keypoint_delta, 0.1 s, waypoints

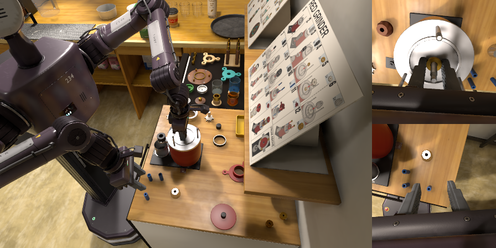R -191 657 339, 35 93 5, 14 0 -99, 43. L -62 708 553, 0 100 1, -16 0 -99, 26. Base. Camera 856, -6 76 65, 100 7 0

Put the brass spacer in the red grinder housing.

R500500500 L499500500500500491502500509 B500500500
